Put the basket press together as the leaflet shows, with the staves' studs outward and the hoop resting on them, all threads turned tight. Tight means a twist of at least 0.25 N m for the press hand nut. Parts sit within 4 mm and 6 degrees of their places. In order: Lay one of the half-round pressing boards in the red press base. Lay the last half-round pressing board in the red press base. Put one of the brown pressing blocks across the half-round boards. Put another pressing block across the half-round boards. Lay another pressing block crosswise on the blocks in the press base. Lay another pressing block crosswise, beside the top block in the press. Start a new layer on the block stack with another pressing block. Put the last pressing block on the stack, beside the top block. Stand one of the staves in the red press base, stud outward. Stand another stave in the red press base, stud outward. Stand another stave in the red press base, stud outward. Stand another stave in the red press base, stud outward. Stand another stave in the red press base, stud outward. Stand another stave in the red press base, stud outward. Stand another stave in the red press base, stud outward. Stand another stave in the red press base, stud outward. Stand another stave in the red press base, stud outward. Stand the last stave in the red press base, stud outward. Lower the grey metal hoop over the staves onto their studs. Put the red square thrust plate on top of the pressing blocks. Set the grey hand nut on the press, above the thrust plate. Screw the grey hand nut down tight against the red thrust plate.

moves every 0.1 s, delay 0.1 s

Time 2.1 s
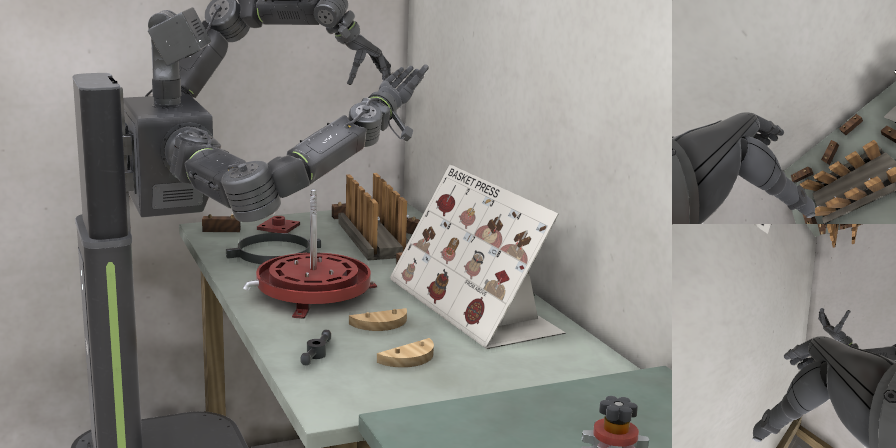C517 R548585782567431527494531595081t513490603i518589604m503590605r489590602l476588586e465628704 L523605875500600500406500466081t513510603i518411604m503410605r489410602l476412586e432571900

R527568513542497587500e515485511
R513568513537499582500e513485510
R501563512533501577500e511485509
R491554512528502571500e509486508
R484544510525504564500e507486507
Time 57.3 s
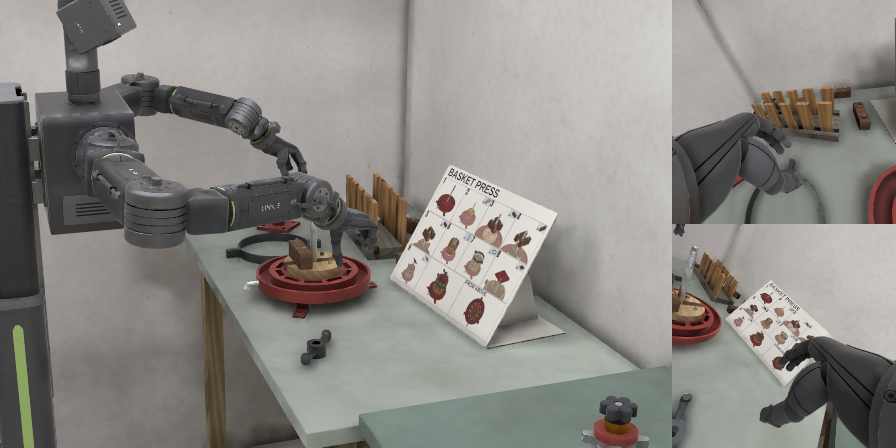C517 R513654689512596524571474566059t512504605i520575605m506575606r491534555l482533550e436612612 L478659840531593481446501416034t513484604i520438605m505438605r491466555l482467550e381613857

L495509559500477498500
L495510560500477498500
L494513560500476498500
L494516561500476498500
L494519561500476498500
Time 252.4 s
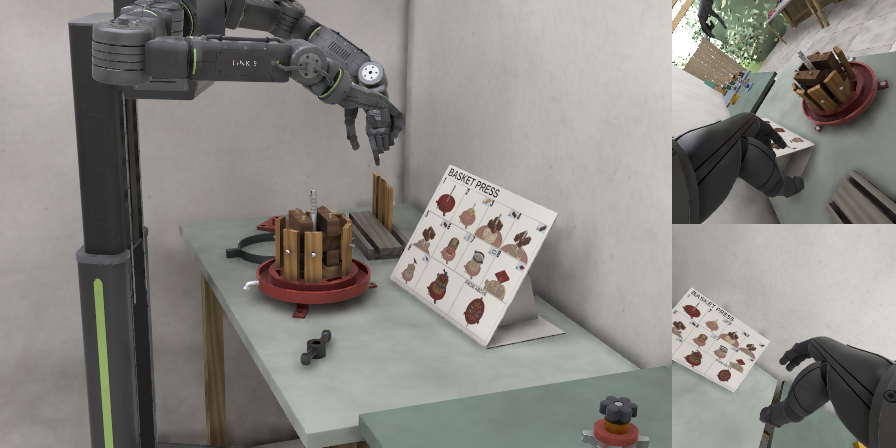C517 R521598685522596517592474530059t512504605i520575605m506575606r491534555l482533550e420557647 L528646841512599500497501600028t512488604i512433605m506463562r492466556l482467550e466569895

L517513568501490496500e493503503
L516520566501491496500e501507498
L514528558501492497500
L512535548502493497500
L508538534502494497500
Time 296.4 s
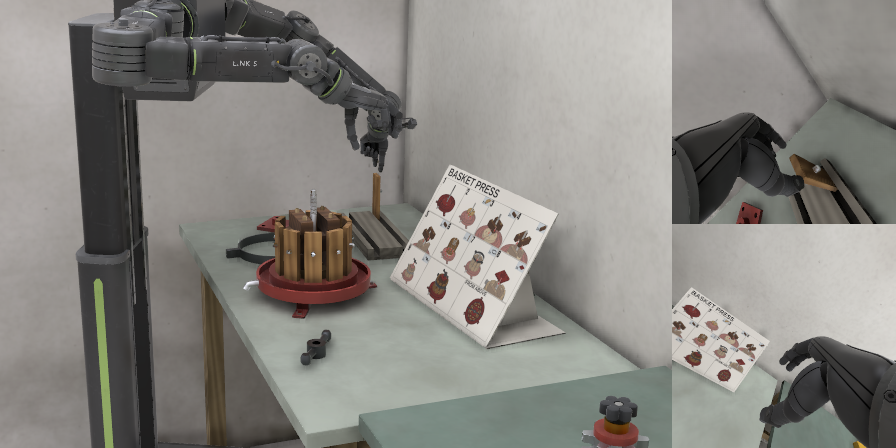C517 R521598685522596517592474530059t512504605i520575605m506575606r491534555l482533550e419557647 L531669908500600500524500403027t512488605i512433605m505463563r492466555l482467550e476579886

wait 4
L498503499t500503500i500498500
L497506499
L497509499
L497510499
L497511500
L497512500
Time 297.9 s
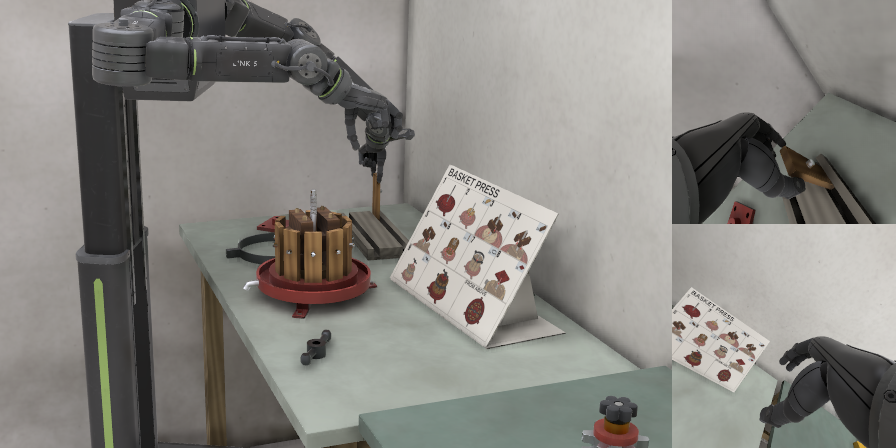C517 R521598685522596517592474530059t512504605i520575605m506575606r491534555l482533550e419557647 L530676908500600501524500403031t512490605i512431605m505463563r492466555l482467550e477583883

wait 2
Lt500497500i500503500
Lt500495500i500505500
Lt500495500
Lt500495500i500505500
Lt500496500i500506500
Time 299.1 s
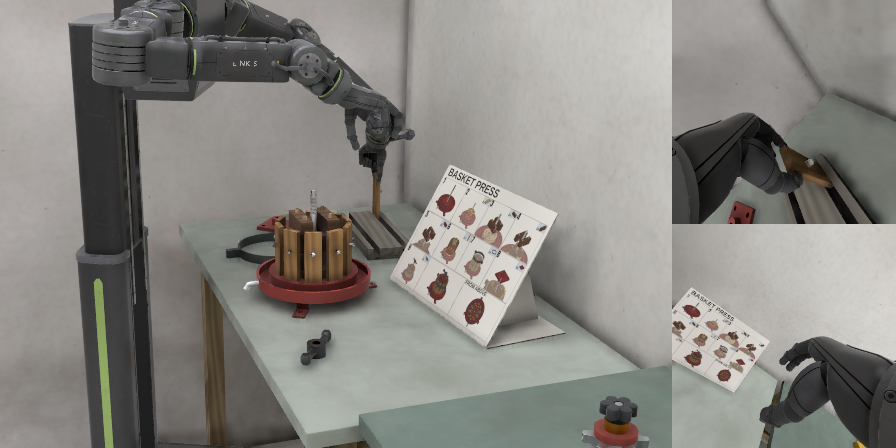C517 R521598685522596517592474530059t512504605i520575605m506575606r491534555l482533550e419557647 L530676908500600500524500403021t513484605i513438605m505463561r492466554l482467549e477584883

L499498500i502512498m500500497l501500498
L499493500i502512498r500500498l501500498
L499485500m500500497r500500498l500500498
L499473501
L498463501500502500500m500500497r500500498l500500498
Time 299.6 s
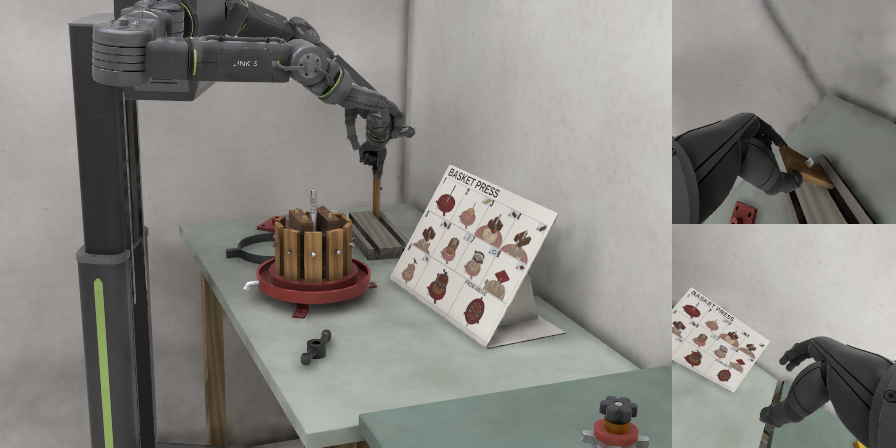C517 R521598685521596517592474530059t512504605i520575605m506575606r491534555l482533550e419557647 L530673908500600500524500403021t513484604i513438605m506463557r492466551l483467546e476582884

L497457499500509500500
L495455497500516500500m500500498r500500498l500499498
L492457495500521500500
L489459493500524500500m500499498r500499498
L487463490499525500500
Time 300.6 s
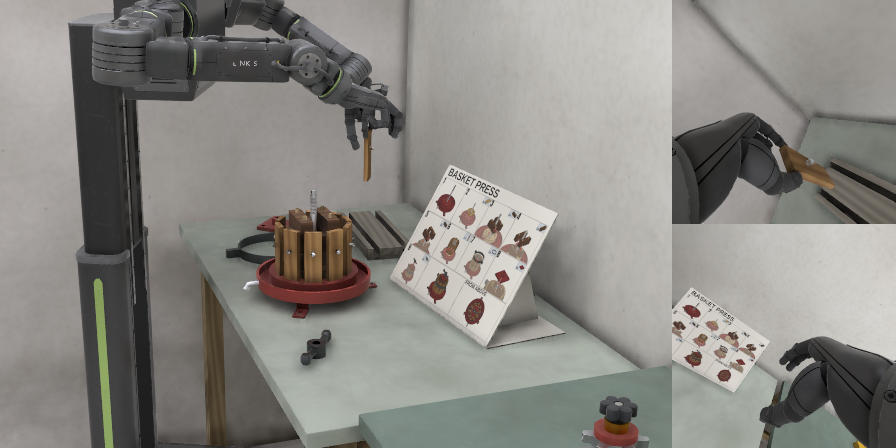C517 R521598685521596517592474530059t512504605i520575605m506575606r491534555l482533550e420557647 L522644902500600500471500404021t513484604i513438605m506462553r492465547l482466543e453564901

L480482481499525500500
L481484481499525500500
L481486480499524500500
L481488480500524500500
L481489479500524500500
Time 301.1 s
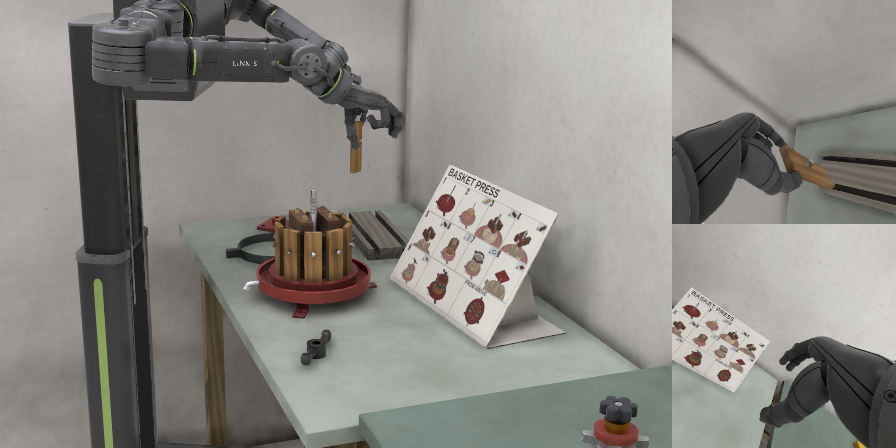C517 R521598685522596517592474530059t512504605i520575605m506575606r491534555l482533550e420557647 L515637894500600500440500420021t513484604i513438605m506462553r491465547l482465543e440559905

L481490479500525500500
L482491479499525500500e474493502
L482492479499525500500e475495501
L483493479499525500500
L483494479500524500500
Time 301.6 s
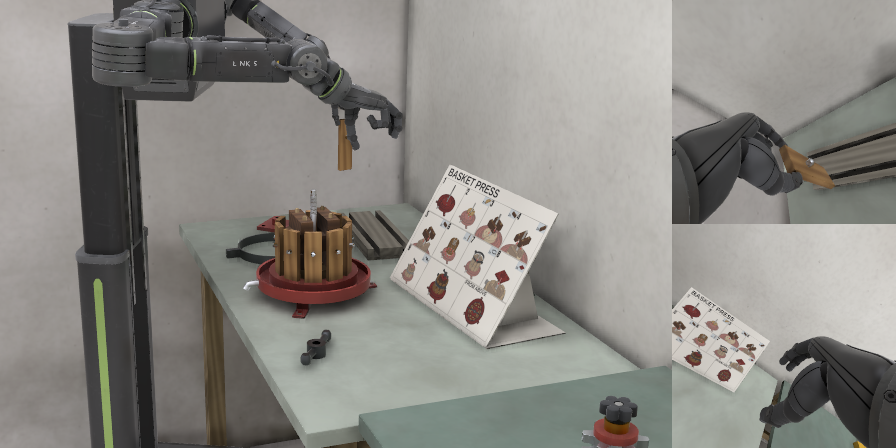C517 R521598685522596517592474530059t512504605i520575605m506575606r491534555l482533550e420557647 L508633885500600500416500446021t513484604i513438605m506462553r491465547l482465543e429556906

L483495479500524500500
L484496478499524500500
L484496478499525500500
L485496478499525500500
L485497478500525500500
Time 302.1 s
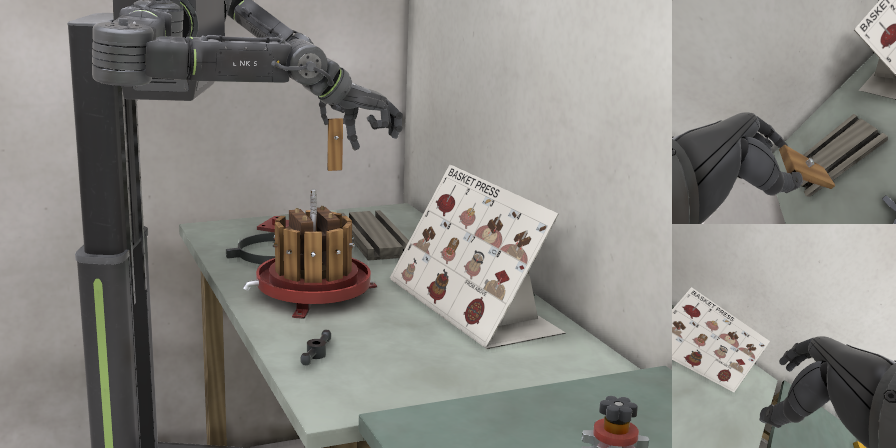C517 R521598685521596517592474530059t512504605i520575605m506575606r491534555l482533550e420557647 L501631876500600500402500479021t513484604i513438605m506462553r491465547l482465543e421553905

L485497478500525500500
L486498477499524500500
L486499477499524500500
L487499477499524500500
L487499479500523500500
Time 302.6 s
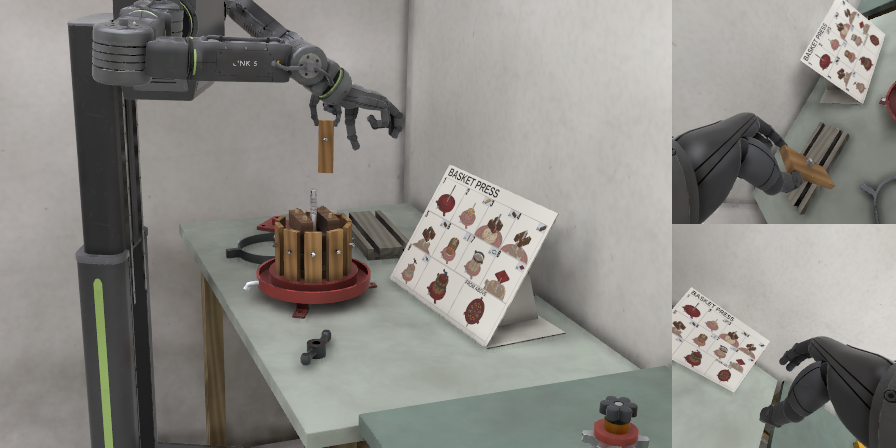C517 R521598685521596517592474530059t512504605i520575605m506575606r491534555l482533550e420557647 L496630866500600499401500514021t513484604i513438605m506462553r491465547l482465543e418549905

L491499485500517500500
hold
hold
Lt502488498r500499500
hold
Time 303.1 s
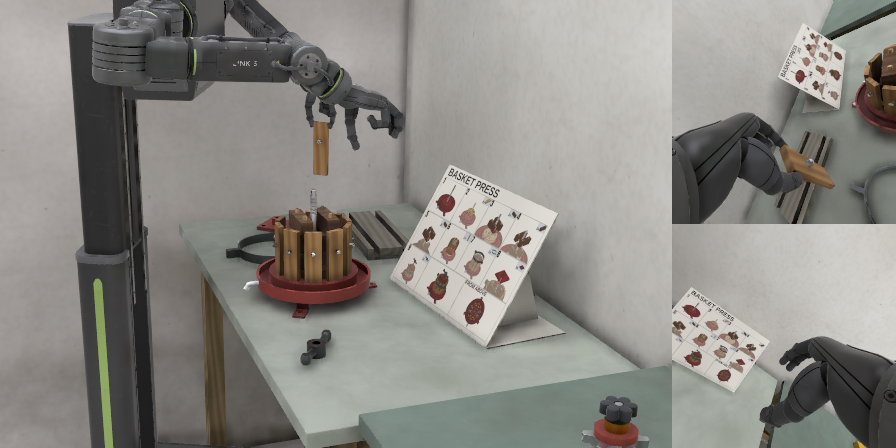C517 R521598685521596517592474530059t512504605i520575605m506575606r491534555l482533550e420557647 L493630862499600500405499532021t513484604i513438605m506462553r491465547l482465543e419546905

hold
L495499492499508500500
L491500485499516500500e504497500
L488500479500522500500e508495500
L489501477500524499500
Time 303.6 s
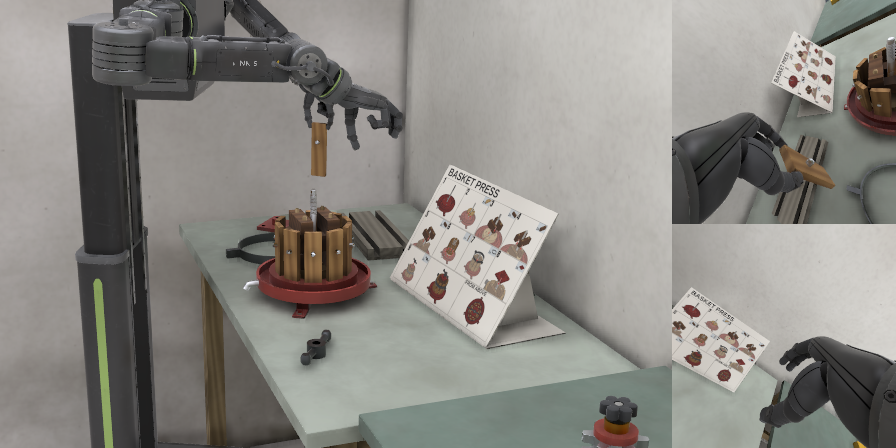C517 R521598685522596517592474530059t512504605i520575605m506575606r491534555l482533550e420557647 L492630859499600499409500541021t514484604i513438605m506462553r491464547l482465543e420545905

L489501476500525499500
L489502476499525500500
L489502476499525500500
L489502476500524500500
L490502475500524499500
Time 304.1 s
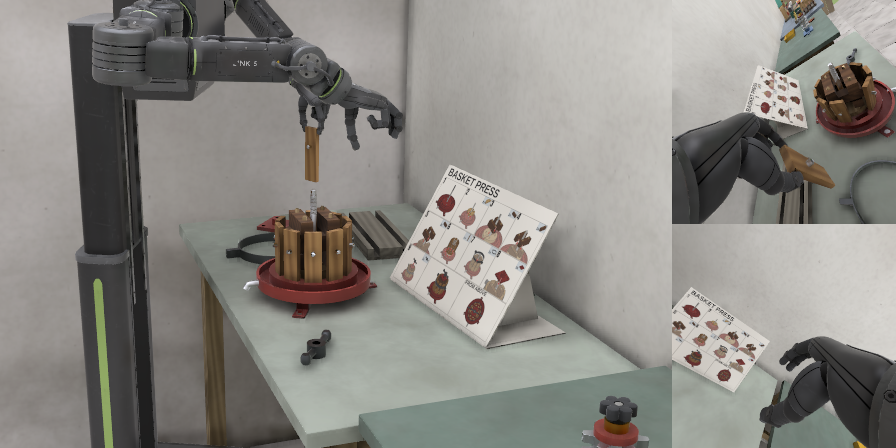C517 R521598685521596517592474530059t512504605i520575605m506575606r491534555l482533550e420557647 L488631849499600499429500570021t514484604i513438605m506462553r491464547l482465543e426544905

L490503475500525500500
L490503475499525500500
L491503474499525500500
L491504474499525500500
L491505474500525500500
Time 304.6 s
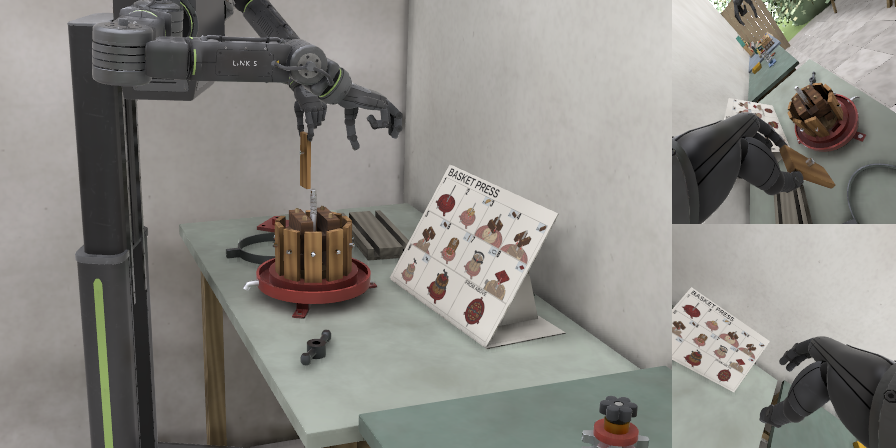C517 R521598685522596517592474530059t512504605i520575605m506575606r491534555l482533550e420557647 L484633839499600499458500591021t514484604i513438605m506462553r491464547l482465543e433548905

L492505474500525500500
L492505474500524500500
L493506473500524500500
L493507473500524500500
L493508472499525500500
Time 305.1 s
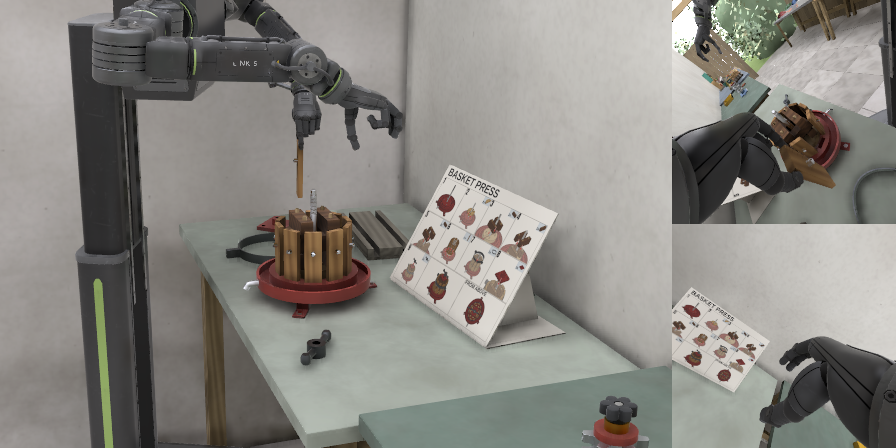C517 R521598685522596517592474530059t512504605i520575605m506575606r491534555l482533550e420557647 L482635828499600500492500600021t514484604i513438605m506462553r491464547l482465543e441559905

L494508472499525500500
L494509471499525499500
L495510471500525499500
L495511471500524499500e532533479
L496513471500524500500e534532475
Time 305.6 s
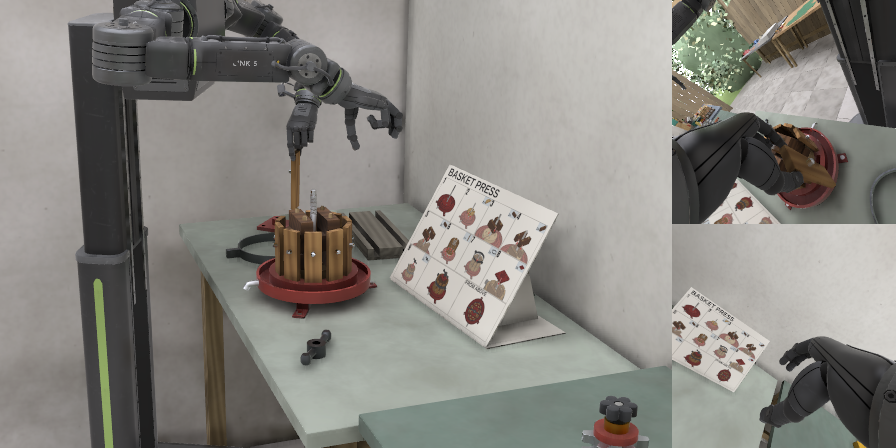C517 R521598685521596517592474530059t512504605i520575605m506575606r491534555l482533550e420557647 L480639817499600499524501597021t514484604i513438605m506462553r491464547l482465543e453574900

L496515470500524500500t500488498
L496517470500525500500
L497520471500525500500
L498523472500524500500
L499527476500523500500
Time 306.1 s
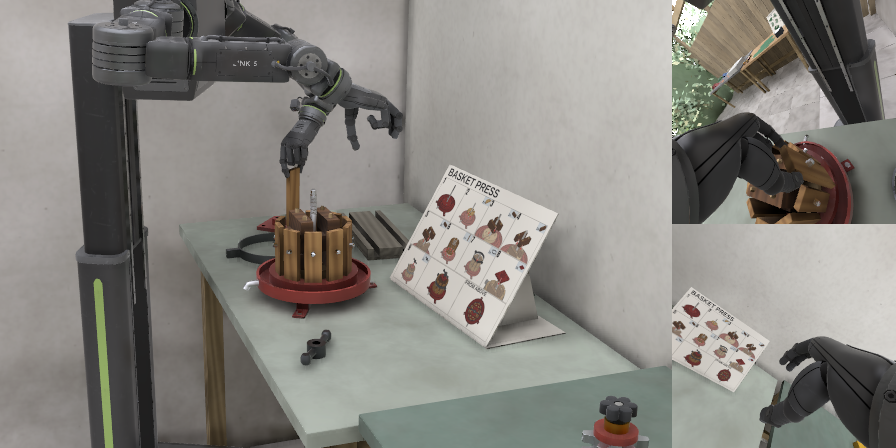C517 R521598684521596517592474530059t512504605i520575605m506575606r491534555l482533550e420557647 L479646803499600500559501581021t513484604i513438605m506462553r491464547l482465543e466587889

L499529480500521499500
L499528487500518499500
L499525492500514499500
L499519497
L499514500500504500500
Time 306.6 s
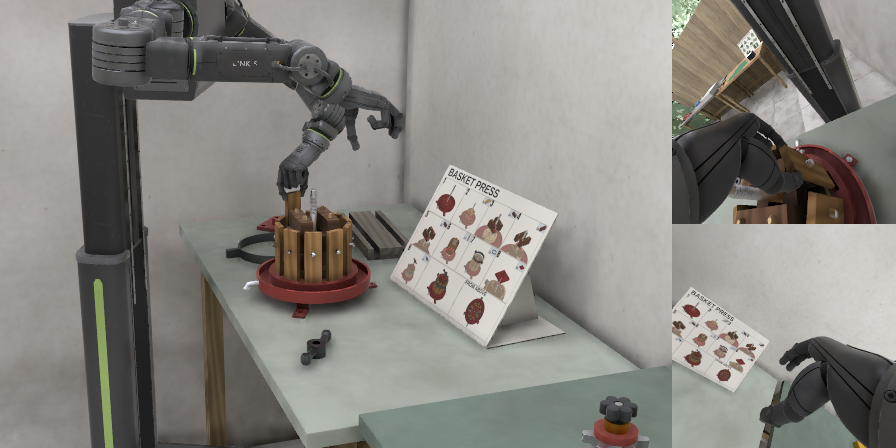C517 R521599684522596517592474530059t512504605i520575605m506575606r491534555l482533550e420557647 L479658796499600500578501562021t513484604i513438605m506462553r491464547l482465543e474597876

L499508501
hold
hold
hold
hold
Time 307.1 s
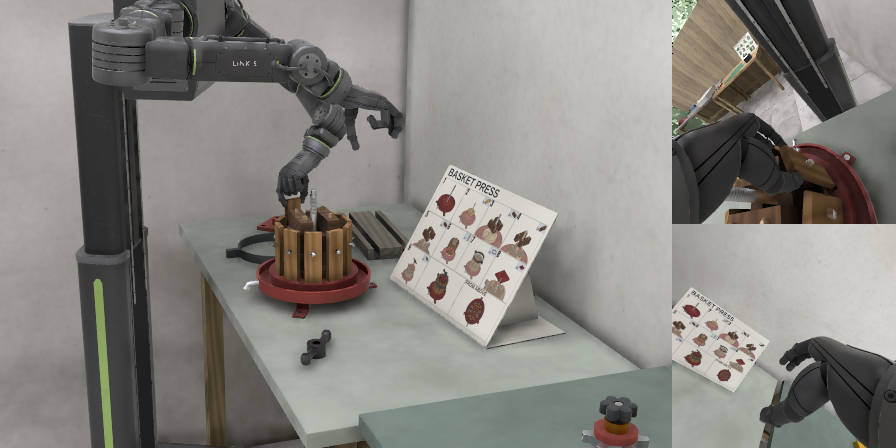C517 R521598684522596517592474530059t512504605i520575605m506575606r491534555l482533550e420557647 L479661796499600500580501561021t513484604i513438605m506462553r491464547l482465543e474599874

L500501501
L500503501499501499500
L500505500
L500506500
L500506501
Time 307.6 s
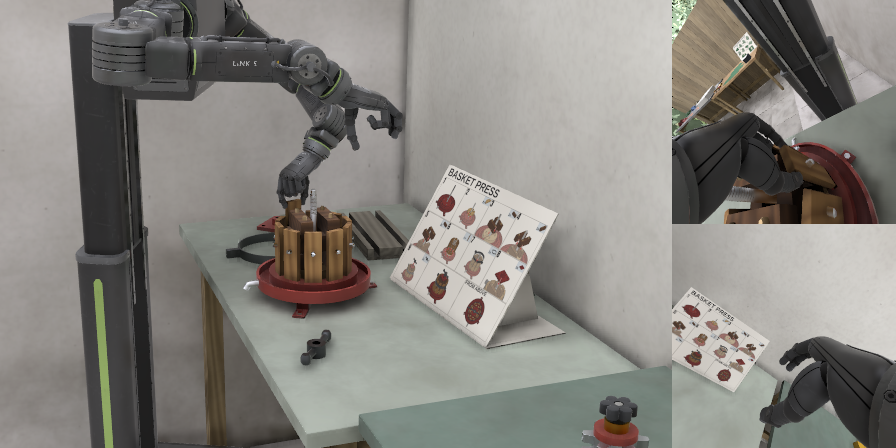C517 R521598684522596517592474530059t512504605i520575605m506575606r491534555l482533550e420557647 L479662796500600500580501560021t513484604i513438605m506462553r491464547l482465543e474599874

L499506501
L499506501
L499506501
L499506501
L499506501
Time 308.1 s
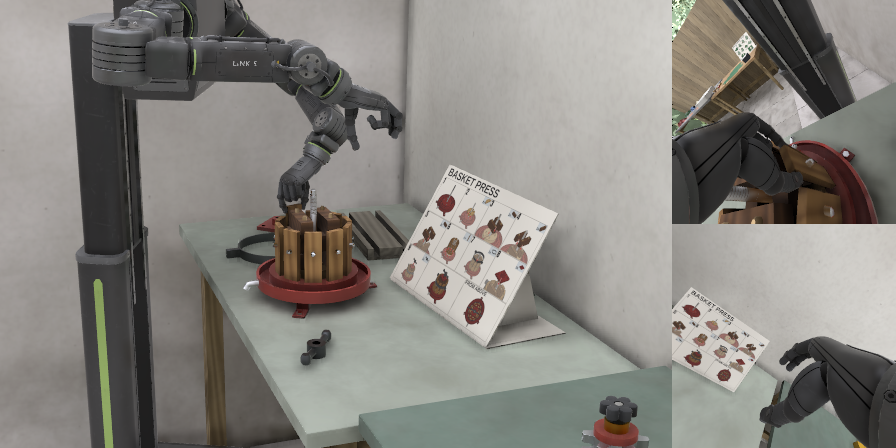C517 R521598684522596517592474530059t512504605i520575605m506575606r491534555l482533550e420557647 L480665796500600500580501560021t513484604i513438605m506462553r491464547l482465543e474600873

L499506501
L499506501
L499505501
L499505501
L499506501
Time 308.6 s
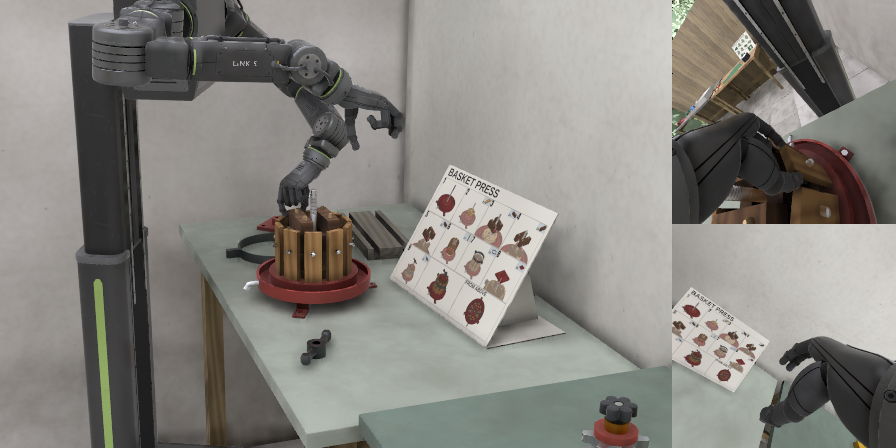C517 R521598684522596517592474530059t512504605i520575605m506575606r491534555l482533550e420557647 L479667796500600500580501560021t513484604i513438605m506462553r491464547l482465543e473601873

L499506501
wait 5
L500500501
hold
hold
hold
L499501501t500491498i501509498
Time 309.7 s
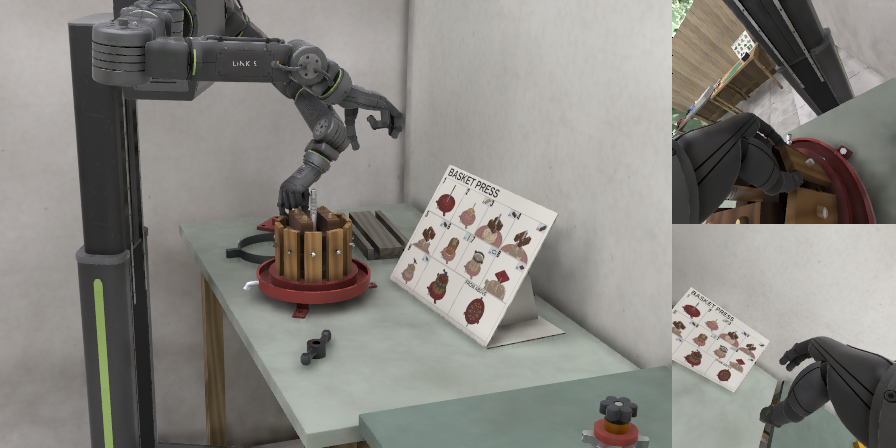C517 R521598684522596517592474530059t512504605i520575605m506575606r491534555l482533550e420557647 L480669796500600500580501560021t513484604i513438605m506462553r491464547l482465543e473602872

Lt500497500i500503500
Lt500501500i500499500
Lt500501500i500499500
Lt500502500i500498500
Lt500502500i500498500
Lt500503500i500498500
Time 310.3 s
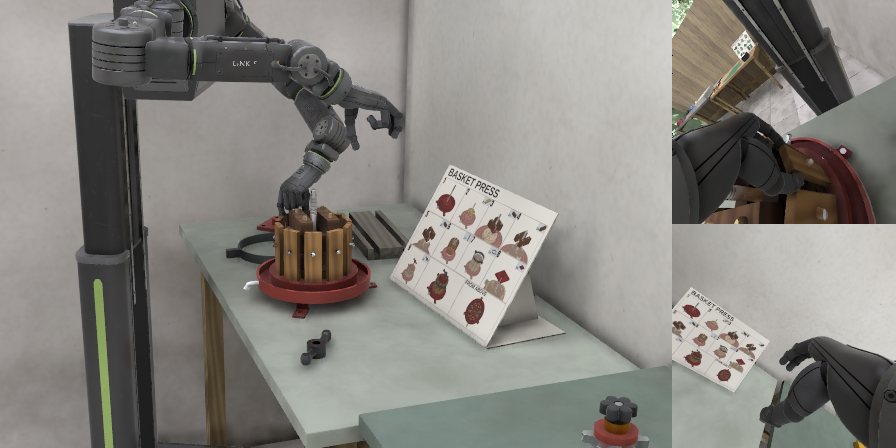C517 R521599684522596517592474530059t512504605i520575605m506575606r491534555l482533550e420557647 L480669796500600500580501560024t513486604i513435605m506462553r491464547l482465543e473602872

Lt500502500
L499498501
L499494501
L499488502
L498479503501498500500
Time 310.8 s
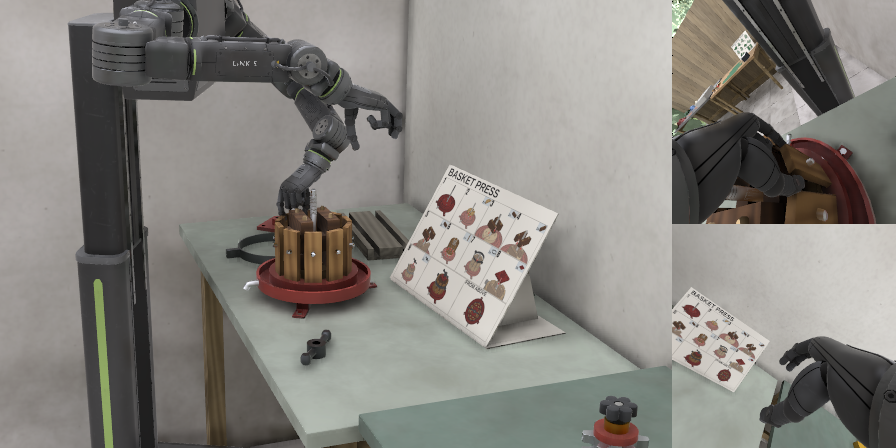C517 R521598684522596517592474530059t512504605i520575605m506575606r491534555l482533550e420557647 L480668796500600500580500560027t513488604i513434605m506462553r491464547l482465543e473602872

L496471505501495501500
L493464509502489501500
L491459512502484502500m500501504r500501504l500500502
L490458514502480502500m500500505r500501503l500501503
L490459514502478503500m500500505r500502505l501502505
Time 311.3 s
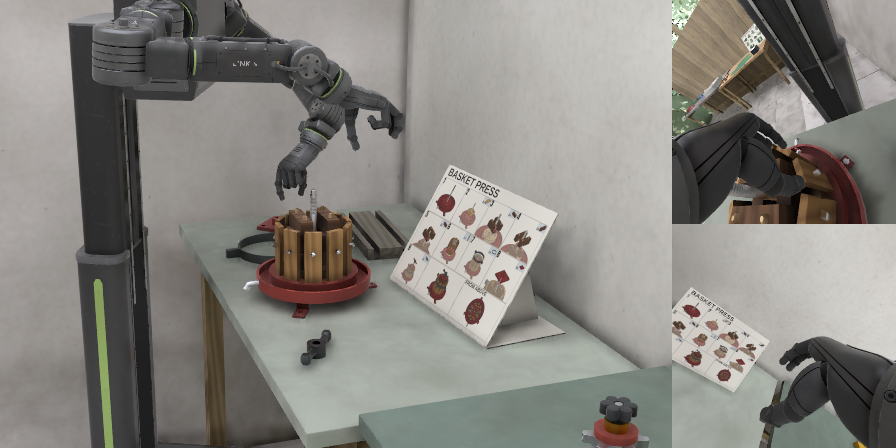C517 R521599684522596517592474530059t512504605i520575605m506575606r491534555l482533550e420557647 L478655799499600502572500570027t513488604i513434605m506463555r491465549l482465544e472597878

L491462512502477503500m500500505r500500503l500501503e487474526
L493463510502477504500m500501504r500499503l500500503
L494464508502477504500m500501503r500500502l500500502
L496465506501477504500
L498465504501477504500m500500501
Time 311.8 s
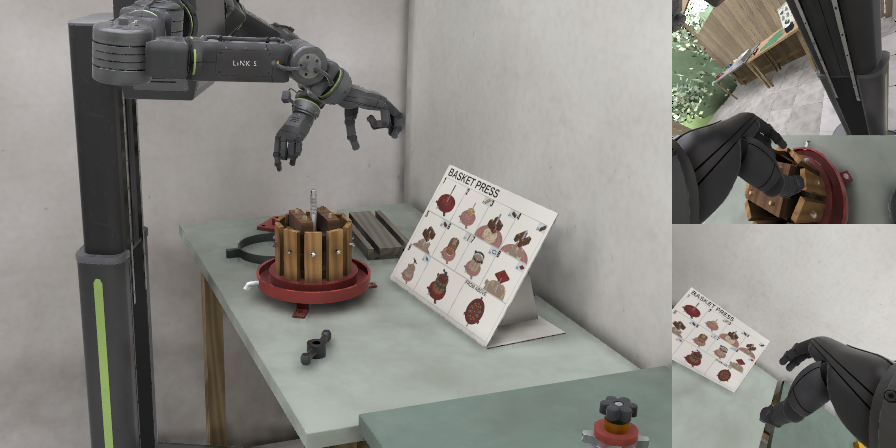C517 R521598684521596517592474530059t512504605i520575605m506575606r491534555l482533550e420557647 L475640803493600504546500589027t513488604i513434605m506464561r492465554l482467549e466586889

L501466501501477504500r500500501l501500501
L505468497501477504500
L509470492501477504500r500501501
L513474486500477504500
L516479481500477504500
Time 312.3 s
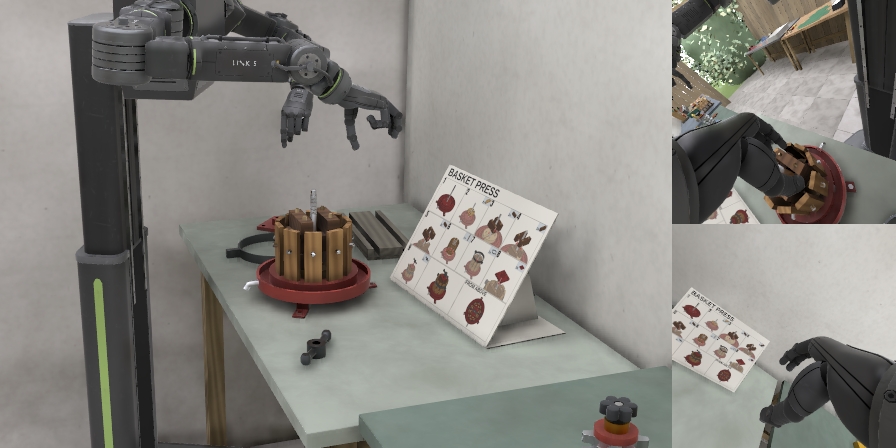C517 R521598685522596517592474530059t512504605i520575605m506575606r491534555l482533550e420557647 L476626802487599502514500599027t513488604i513434605m506464562r492466555l482467550e463579894

L519486477500477504500
L522493475500477503500
L523501474499477503500
L523508474499478503500
L520516477499480503500
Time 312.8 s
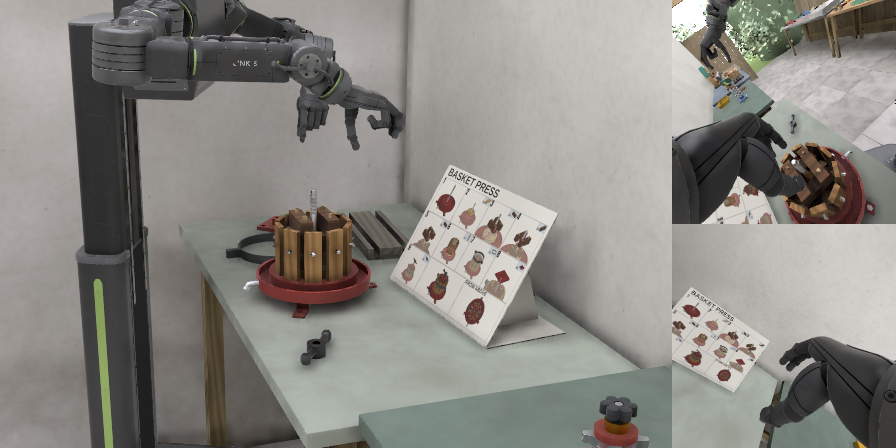C517 R521598684521596517592474530059t512504605i520575605m506575606r491534555l482533550e420557647 L485622792482598497481500598027t513488604i513434605m506464562r492466555l482467550e469583889

L516521480499482502500
L511523486499485501500
L506522492499488501500
L503518497499491501500
L500514499
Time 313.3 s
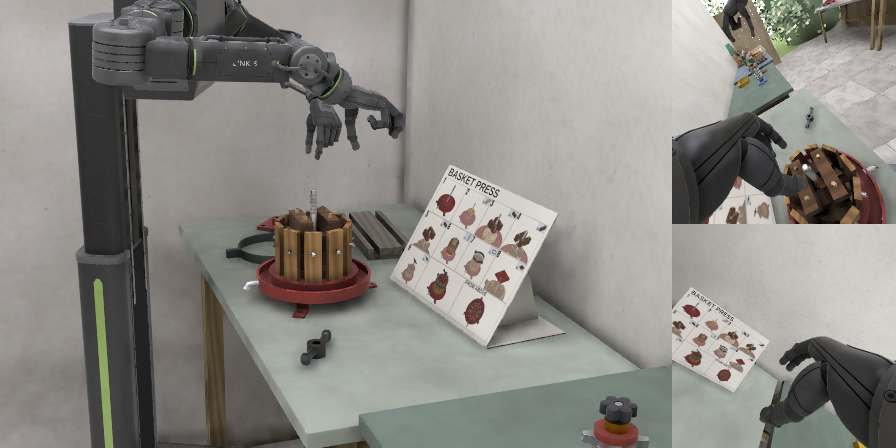C517 R521598684522596517592474530059t512504605i520575605m506575606r491534555l482533550e420557647 L491630785480598491459500591027t513488604i513434605m506464562r492466555l482467550e472590883

L499509500500497500500
L499504501
hold
L499500501
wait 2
B500500502
B500499507
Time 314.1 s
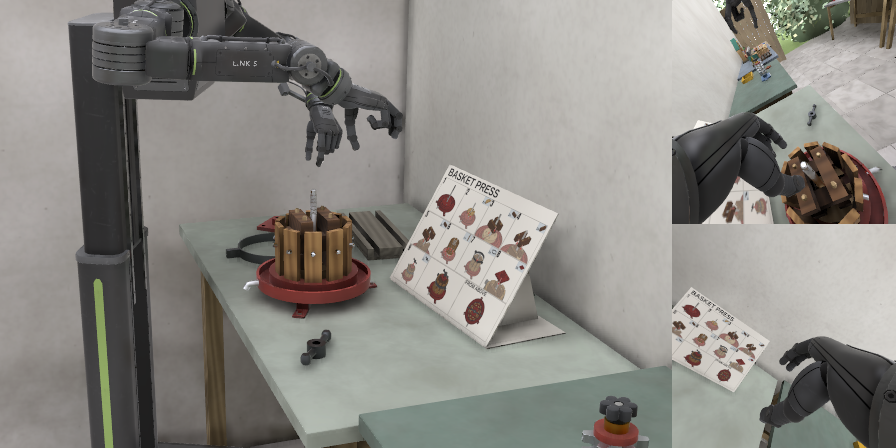C517 R521598684522596517592474530059t512504605i520575605m506575606r491534555l482533550e420557647 L491633785480597491456500590027t513488604i513434605m506464562r492466555l482467550e471592882

B500498516
B499496525
B499495534
B499493541
B499493549
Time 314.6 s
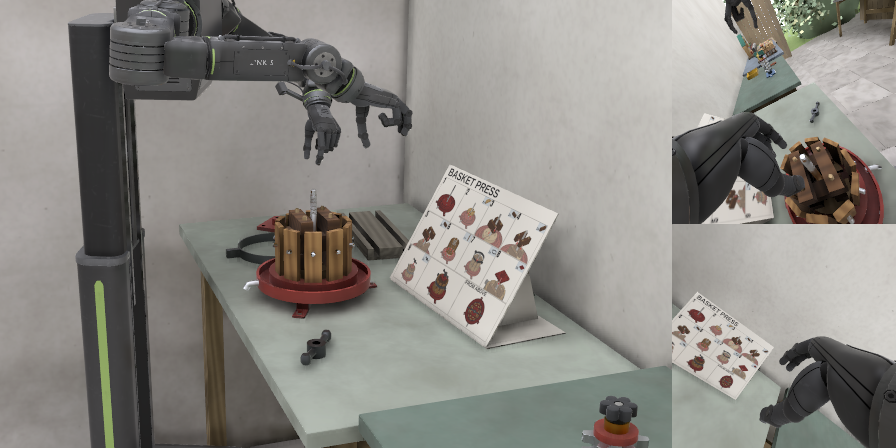C517 R527598691520596518590474536059t512504605i520575605m506575606r491534555l482533550e428557647 L490633789480597489450500587027t513488604i513434605m506464562r492466555l482467550e463592885

B499492556
B499491562
B499489568
B499489573
B499488578
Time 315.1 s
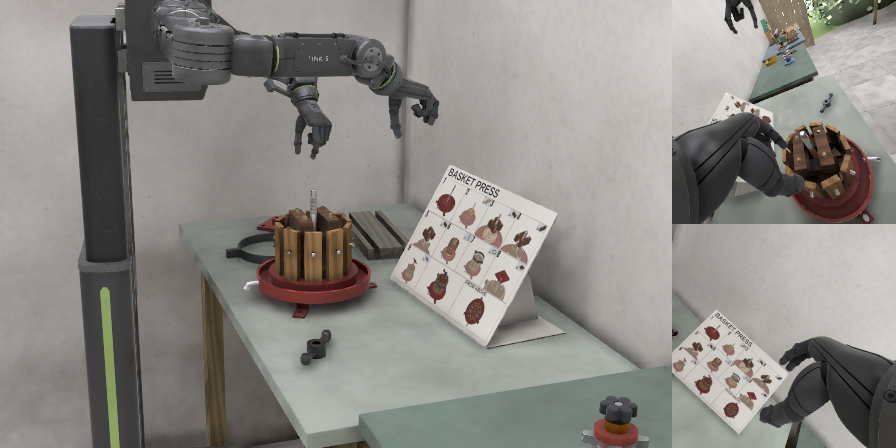C517 R542598713516596522580474554059t512504605i520575605m506575606r491534555l482533550e454557650 L486633802483597485433500574027t513488604i513434605m506464562r492466555l482467550e439592890

B499488581
B499487583
B499487585
B499487586
B499488586
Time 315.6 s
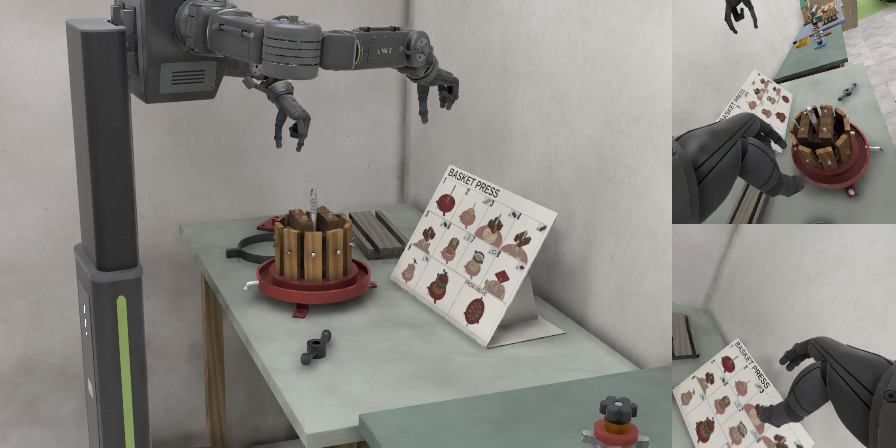C517 R553598745510596525563474573059t512504605i520575605m506575606r491534555l482533550e489557663 L476633816488597481416500554027t513488604i513434605m506464562r492466555l482467550e404592888

B499488584
B499487583
B499487580
B499488576
B499490571
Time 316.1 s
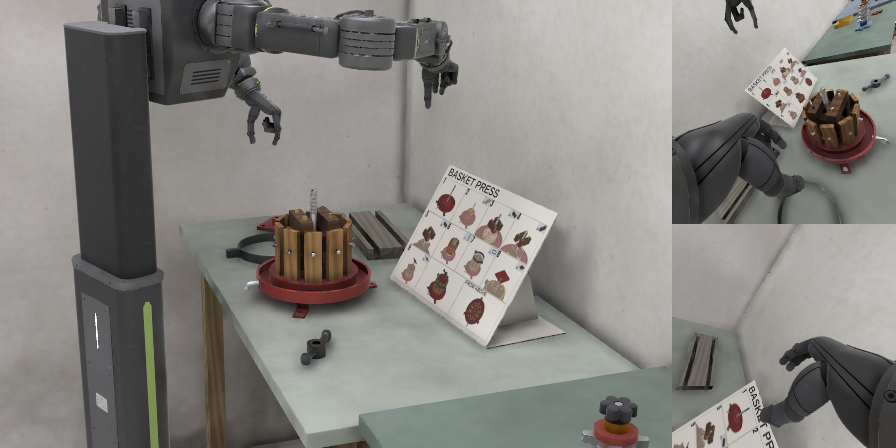C517 R555598789501596527536474590059t512504605i520575605m506575606r491534555l482533550e519557686 L459633830494597478403500523027t513488604i513434605m506464562r492466555l482467550e371592876

B499490567
B499491561
B499492554
B499493546
B499494539
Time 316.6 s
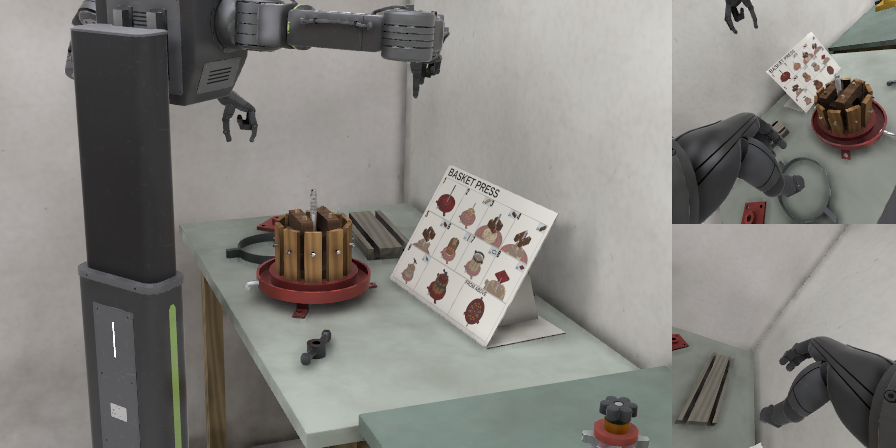C517 R549598816495596527515474595059t512504605i520575605m506575606r491534555l482533550e537557710 L446633835499597478400500502027t513488604i513434605m506464562r492466555l482467550e348592860

B500496531
B500497523
B500498514
hold
hold
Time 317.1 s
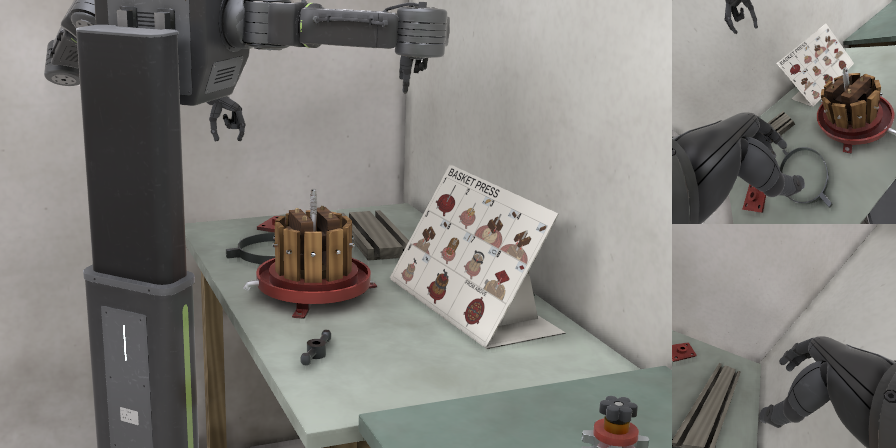C517 R543599830492596526504474597059t512504605i520575605m506575606r491534555l482533550e543557722 L438633837502597478401500490027t513488604i513434605m506464562r492466555l482467550e339592851

B500500500
Lt500501500i500498500m500500501
Lt500506501i501492501m499499512
Lt500514501i504485501m498487531
Lt500519499i505484499m499460539
